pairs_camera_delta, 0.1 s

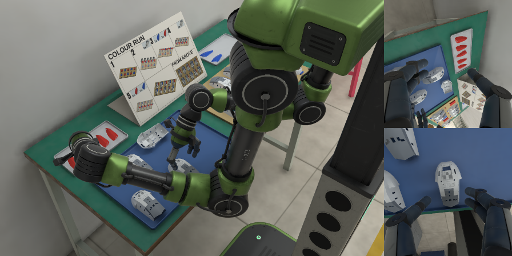R -27 103 1282, 0 71 71, 66 -53 53, 64, tips 0 -41 145, 12 40 147, -12 40 147. L -310 85 1146, -17 28 94, -46 -87 17, 75, tips 0 47 145, 12 -46 147, -12 -46 146. Base. Camera 1050, 0 -71 -70

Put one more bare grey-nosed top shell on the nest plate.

R: position x=+1 y=+4 z=+4 rotation rx=+0.0 ry=+0.4 rz=+0.3 grip=+1 thumb thumb_x=+0 thumb_y=+0 thumb_z=+0 index index_x=+0 index_y=+1 index_z=+0 middle middle_x=+0 middle_y=+0 middle_z=+0 | L: position x=+0 y=+0 z=+0 grip=+1 thumb thumb_x=+0 thumb_y=+0 thumb_z=+0 index index_x=+0 index_y=-1 index_z=+0 middle middle_x=+0 middle_y=+0 middle_z=+0 | base forward=+0 left=+0 turn_left=+0.0
